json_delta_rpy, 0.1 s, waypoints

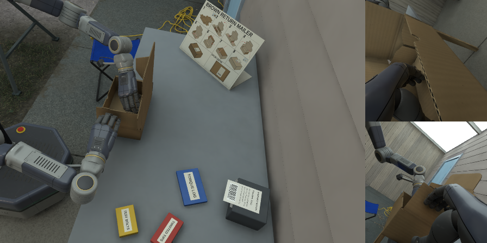R 582 -162 916, -1 76 -65, -1 65 76, 65, tips 15 6 124, 21 86 125, 4 87 126, -12 87 122, -28 90 109. L 633 39 834, 46 -3 -89, -1 100 -4, 89, tips 8 6 124, 16 -98 125, 4 -98 125, -12 -98 122, -28 -99 105. Base. Camera 793 -675 1663, 4 63 -77, 98 12 15

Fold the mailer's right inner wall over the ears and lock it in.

{"right": {"position": {"x": 7.7, "y": 23.7, "z": 1.1}, "rotation": {"roll": -0.9, "pitch": 0.1, "yaw": 2.1}, "grip": 0.69, "thumb": {"thumb_x": 0.3, "thumb_y": -0.1, "thumb_z": 0.1}, "index": {"index_x": 0.3, "index_y": 0.9, "index_z": 0.0}, "middle": {"middle_x": 0.0, "middle_y": -0.1, "middle_z": -1.0}, "ring": {"ring_x": 0.1, "ring_y": 0.0, "ring_z": 0.4}, "little": {"little_x": 0.3, "little_y": 0.2, "little_z": 0.1}}, "left": {"position": {"x": -1.2, "y": 1.0, "z": -14.3}, "rotation": {"roll": 0.9, "pitch": 1.1, "yaw": -0.3}, "grip": 0.91, "thumb": {"thumb_x": 6.8, "thumb_y": -2.2, "thumb_z": 0.9}, "index": {"index_x": 4.6, "index_y": 1.7, "index_z": 1.3}, "middle": {"middle_x": 0.2, "middle_y": -0.2, "middle_z": 0.0}, "ring": {"ring_x": 0.0, "ring_y": -0.2, "ring_z": 0.0}, "little": {"little_x": -0.1, "little_y": 0.5, "little_z": 0.3}}, "base": {"forward": 0.3, "left": 0.0, "turn_left": 0.0}}
